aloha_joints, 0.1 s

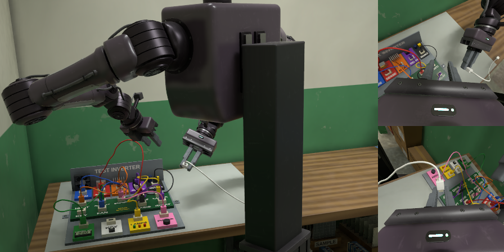R joints 52 76 -97 121 -27 15 0, 299 -118 997, -2 77 -63, 85 34 39, 17. L joints 63 40 -85 115 -42 -12 73, 399 -66 1075, 10 -69 -72, -97 -21 7, 34. Torso joints 905. Base. Camera -612 840 1442, 66 -71 -23, -74 -67 -5
[1.106, 0.703, -1.490, 2.010, -0.737, -0.201, 1.276, 0.31, 0.905, 1.322, -1.689, 2.107, -0.475, 0.254, 0.008, 0.15, 0.905, 0.000, 0.000, 0.000]

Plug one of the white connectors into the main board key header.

[1.033, 0.748, -1.517, 2.058, -0.627, -0.154, 1.092, 0.31, 0.869, 1.330, -1.653, 2.012, -0.426, 0.448, 0.245, 0.00, 0.905, 0.000, 0.000, 0.000]
